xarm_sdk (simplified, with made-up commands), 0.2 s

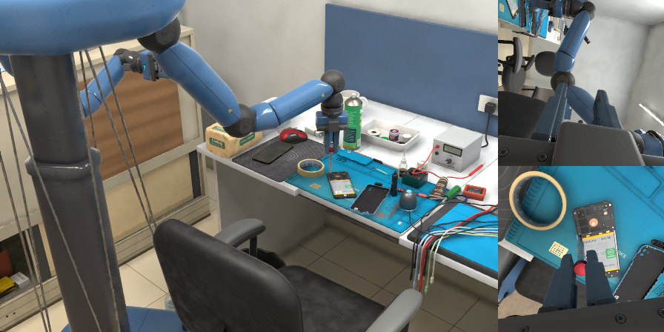R 393 -630 875, 0 0 -100, 20 -98 0, 16. L 473 -111 1097, -35 -94 -1, -1 0 100, 35. Base. Camera -1325 -737 1774, 85 19 -49, 19 -98 -4
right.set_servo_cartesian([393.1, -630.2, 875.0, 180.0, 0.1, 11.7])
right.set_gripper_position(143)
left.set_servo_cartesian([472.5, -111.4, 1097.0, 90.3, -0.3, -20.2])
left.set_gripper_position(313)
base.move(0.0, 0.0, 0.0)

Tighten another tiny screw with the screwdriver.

right.set_servo_cartesian([393.0, -628.9, 875.6, 180.0, 0.1, -2.8])
right.set_gripper_position(4)
left.set_servo_cartesian([473.1, -112.4, 1096.7, 90.3, -0.2, -20.2])
base.move(-0.1, 0.0, 0.0)
